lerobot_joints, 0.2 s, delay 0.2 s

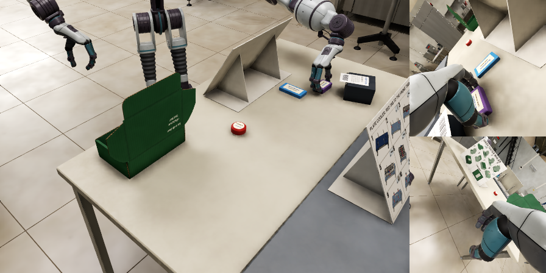R joints 8 103 -46 127 93 -10 -45, 373 -424 933, 18 -11 -98, 50 87 0, 52, tips 22 22 153, 30 94 154, 6 94 155. L joints 33 45 -13 62 82 -69 -87, 692 561 827, 21 8 -97, -44 90 -2, 74, tips 22 -8 154, 30 -103 154, 5 -103 154. Torso joints 569. Base. Camera 1796 -341 1618, -74 24 -63, 31 95 0
{"right_j1.pos": 8.0, "right_j2.pos": 102.8, "right_j3.pos": -45.7, "right_j4.pos": 127.2, "right_j5.pos": 92.6, "right_j6.pos": -9.9, "right_j7.pos": -44.9, "right_grip.pos": 44, "right_thumb_x.pos": 21.5, "right_thumb_y.pos": 21.6, "right_thumb_z.pos": 152.7, "right_index_x.pos": 29.6, "right_index_y.pos": 94.1, "right_index_z.pos": 154.3, "right_middle_x.pos": 5.9, "right_middle_y.pos": 94.5, "right_middle_z.pos": 154.6, "left_j1.pos": 32.9, "left_j2.pos": 45.3, "left_j3.pos": -13.1, "left_j4.pos": 62.1, "left_j5.pos": 82.3, "left_j6.pos": -68.6, "left_j7.pos": -86.8, "left_grip.pos": 63, "left_thumb_x.pos": 21.6, "left_thumb_y.pos": -8.2, "left_thumb_z.pos": 153.6, "left_index_x.pos": 30.0, "left_index_y.pos": -102.8, "left_index_z.pos": 154.4, "left_middle_x.pos": 5.5, "left_middle_y.pos": -103.1, "left_middle_z.pos": 154.1, "t1.pos": 569.0, "forward.pos": 0.0, "left.pos": 0.0, "turn_left.pos": 0.0}

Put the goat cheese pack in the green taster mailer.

{"right_j1.pos": 8.0, "right_j2.pos": 102.8, "right_j3.pos": -45.7, "right_j4.pos": 127.2, "right_j5.pos": 92.7, "right_j6.pos": -9.9, "right_j7.pos": -45.0, "right_grip.pos": 44, "right_thumb_x.pos": 22.0, "right_thumb_y.pos": 21.8, "right_thumb_z.pos": 152.7, "right_index_x.pos": 29.6, "right_index_y.pos": 94.3, "right_index_z.pos": 154.3, "right_middle_x.pos": 6.0, "right_middle_y.pos": 94.4, "right_middle_z.pos": 154.7, "left_j1.pos": 32.9, "left_j2.pos": 45.6, "left_j3.pos": -13.1, "left_j4.pos": 62.7, "left_j5.pos": 82.3, "left_j6.pos": -68.8, "left_j7.pos": -86.3, "left_grip.pos": 50, "left_thumb_x.pos": 22.4, "left_thumb_y.pos": -30.2, "left_thumb_z.pos": 152.5, "left_index_x.pos": 29.9, "left_index_y.pos": -88.4, "left_index_z.pos": 153.4, "left_middle_x.pos": 5.5, "left_middle_y.pos": -94.9, "left_middle_z.pos": 153.0, "t1.pos": 569.1, "forward.pos": 0.0, "left.pos": -0.1, "turn_left.pos": 0.0}
